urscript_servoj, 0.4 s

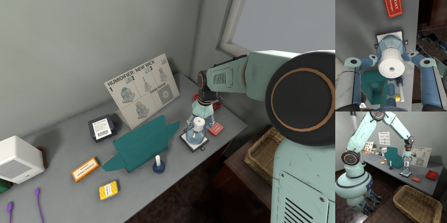R joints -23 29 96 -4 50 -168, 470 204 158, -1 0 -100, -97 -23 1, 50, tips 0 -32 146, 29 18 146, -29 17 146. Torso joints 292. Base. Head 17 50. Camera 45 232 720, 61 18 -77, 29 -96 0
servoj([-0.4063, 0.4984, 1.6720, -0.0624, 0.8708, -2.9303])
rq_move(165)
set_thumb([0.000, -0.032, 0.146])
set_index([0.029, 0.018, 0.146])
set_middle([-0.029, 0.017, 0.146])
set_torso([0.292])
set_base([0.000, 0.000, 0.0000])
set_head([0.2912, 0.8740])

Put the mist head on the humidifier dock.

servoj([-0.4067, 0.4897, 1.6692, -0.0614, 0.8832, -2.9267])
rq_move(191)
set_thumb([0.000, -0.002, 0.132])
set_index([-0.008, -0.006, 0.123])
set_middle([0.008, -0.003, 0.124])
